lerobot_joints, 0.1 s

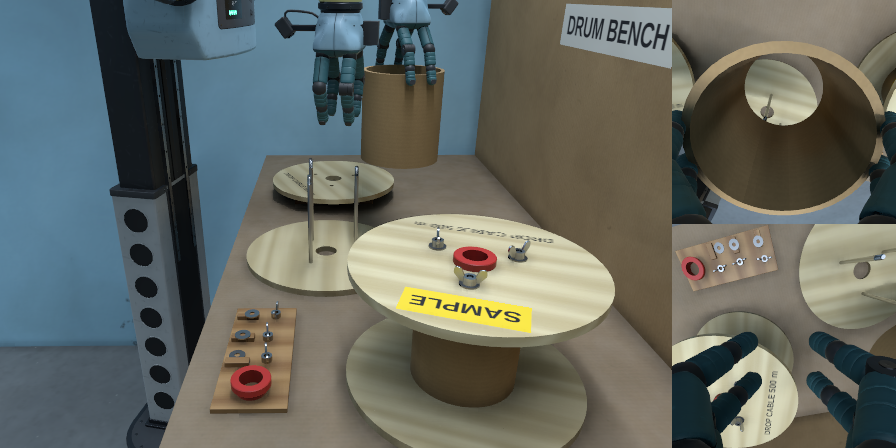R joints -17 124 10 123 -66 65 126, 388 -317 1142, 0 0 -100, 0 100 0, 38, tips 19 -27 131, 19 27 131, -19 27 131, -19 -27 131. L joints 91 -6 -82 66 -92 98 10, 460 -103 1167, 0 0 -100, 46 -89 0, 112, tips 19 76 125, 19 -77 124, -19 -77 124, -19 77 124. Torso joints 851. Base. Camera 539 -1079 1299, -18 90 -40, 98 20 0
{"right_j1.pos": -16.8, "right_j2.pos": 124.4, "right_j3.pos": 9.8, "right_j4.pos": 123.4, "right_j5.pos": -66.0, "right_j6.pos": 64.9, "right_j7.pos": 126.2, "right_grip.pos": 34, "right_thumb_x.pos": 18.6, "right_thumb_y.pos": -27.4, "right_thumb_z.pos": 131.3, "right_index_x.pos": 18.6, "right_index_y.pos": 26.9, "right_index_z.pos": 130.9, "right_middle_x.pos": -18.6, "right_middle_y.pos": 26.9, "right_middle_z.pos": 130.9, "right_ring_x.pos": -18.6, "right_ring_y.pos": -26.9, "right_ring_z.pos": 130.9, "left_j1.pos": 91.3, "left_j2.pos": -6.5, "left_j3.pos": -82.0, "left_j4.pos": 66.0, "left_j5.pos": -92.1, "left_j6.pos": 97.7, "left_j7.pos": 9.6, "left_grip.pos": 100, "left_thumb_x.pos": 18.7, "left_thumb_y.pos": 76.1, "left_thumb_z.pos": 125.0, "left_index_x.pos": 18.6, "left_index_y.pos": -77.5, "left_index_z.pos": 124.0, "left_middle_x.pos": -18.6, "left_middle_y.pos": -77.5, "left_middle_z.pos": 124.3, "left_ring_x.pos": -18.6, "left_ring_y.pos": 76.7, "left_ring_z.pos": 124.3, "t1.pos": 850.7, "forward.pos": 0.0, "left.pos": 0.0, "turn_left.pos": 0.0}

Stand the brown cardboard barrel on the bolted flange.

{"right_j1.pos": -15.2, "right_j2.pos": 123.7, "right_j3.pos": 8.7, "right_j4.pos": 124.3, "right_j5.pos": -66.5, "right_j6.pos": 65.1, "right_j7.pos": 126.3, "right_grip.pos": 34, "right_thumb_x.pos": 18.6, "right_thumb_y.pos": -27.3, "right_thumb_z.pos": 130.6, "right_index_x.pos": 18.6, "right_index_y.pos": 27.2, "right_index_z.pos": 130.9, "right_middle_x.pos": -18.6, "right_middle_y.pos": 27.2, "right_middle_z.pos": 130.9, "right_ring_x.pos": -18.6, "right_ring_y.pos": -27.2, "right_ring_z.pos": 130.9, "left_j1.pos": 91.5, "left_j2.pos": -6.4, "left_j3.pos": -81.8, "left_j4.pos": 66.9, "left_j5.pos": -92.0, "left_j6.pos": 97.9, "left_j7.pos": 10.5, "left_grip.pos": 100, "left_thumb_x.pos": 18.7, "left_thumb_y.pos": 58.8, "left_thumb_z.pos": 131.9, "left_index_x.pos": 18.6, "left_index_y.pos": -59.4, "left_index_z.pos": 131.7, "left_middle_x.pos": -18.6, "left_middle_y.pos": -52.6, "left_middle_z.pos": 133.8, "left_ring_x.pos": -18.6, "left_ring_y.pos": 62.0, "left_ring_z.pos": 130.5, "t1.pos": 850.8, "forward.pos": -9.0, "left.pos": -3.3, "turn_left.pos": 0.3}
